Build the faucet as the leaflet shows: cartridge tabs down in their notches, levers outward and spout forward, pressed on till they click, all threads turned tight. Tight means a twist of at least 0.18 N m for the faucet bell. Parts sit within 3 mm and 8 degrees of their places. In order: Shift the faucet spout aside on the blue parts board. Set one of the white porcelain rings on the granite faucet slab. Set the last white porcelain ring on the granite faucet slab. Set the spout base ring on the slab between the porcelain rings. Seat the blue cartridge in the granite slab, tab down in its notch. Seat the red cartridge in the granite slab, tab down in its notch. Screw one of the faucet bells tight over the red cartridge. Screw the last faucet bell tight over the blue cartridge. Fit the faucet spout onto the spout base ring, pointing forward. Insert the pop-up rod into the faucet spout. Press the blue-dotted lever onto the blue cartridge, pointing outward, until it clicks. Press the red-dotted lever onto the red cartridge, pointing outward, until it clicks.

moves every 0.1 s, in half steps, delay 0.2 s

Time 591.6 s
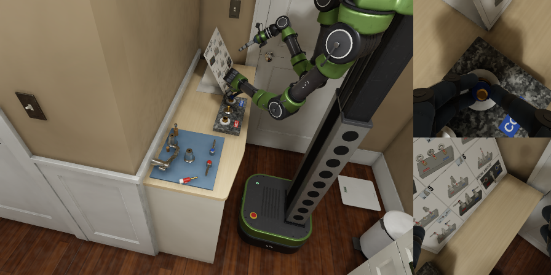C546 R572678616466577554585500553126t500425646i512574647m488574647e640674526 L547730562483589542594502534012t500516645i512487646m488487646e588668461

Lt500503499i500496499m500496499
Lt500507500i500492500m500492500
L501498498500500500500t500507500
Lt500504500
Lt500501500
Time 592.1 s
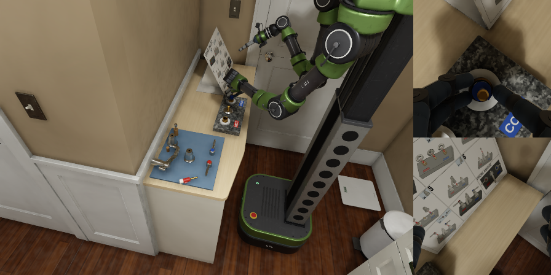C546 R572678616466577554585500553126t500425646i512574647m488574647e640674526 L547731562483589542594502534024t500522645i512481646m488480646e588668461

hold
L503486495
L504462491
L502448473503500505500
L493450448508500515500
L485466421511506526500
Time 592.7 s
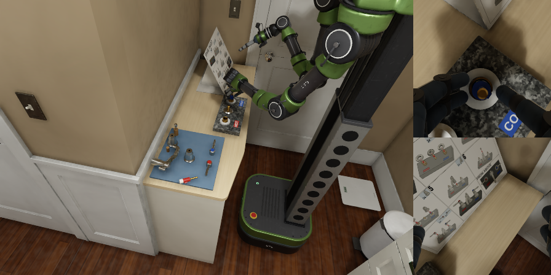C546 R572678616466577554585500553126t500425646i512574647m488574647e640674525 L547729561483589542594502534030t500524645i512477647m488477647e588668461

L474478401510516541500
L469490388505526552500
L464496379498532558500
L461498374492534560500
L460500370486534559500
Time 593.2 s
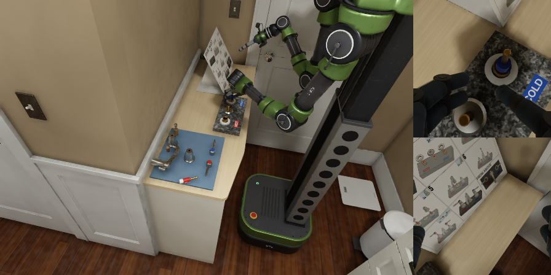C546 R572678616466577554585500553126t500425646i512574647m488574647e640674525 L544722550473584547594514530030t500524645i512477647m488477647e596673447

L457502364481536556500
L456504361476536553500
L453504359471536550500
L453504357466536545500
L451504358462534540500
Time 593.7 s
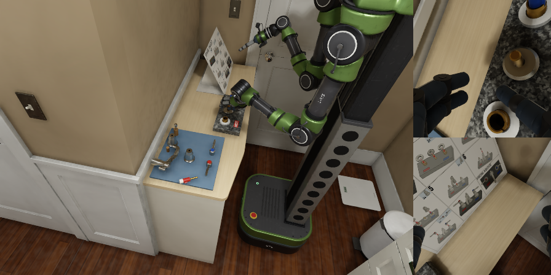C546 R572678616466577554585500553126t500425646i512574647m488574647e640674526 L535722525453572551586551506030t500524645i512477647m488477647e608675432

L451504358459534535500
L451506358456532529500
L451506358454532524500
L449506358453530518500
L447506361451530512500
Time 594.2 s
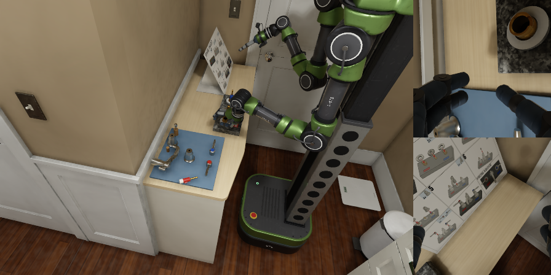C546 R572678616466577554585500553126t500425646i512574647m488574647e640674526 L525722497446569548565571472030t500524645i512477647m488477647e616675426

L447506361450528506500
L447508361449528500500
L447508359449528494500
L445508359449528486500
L445508359450526479500
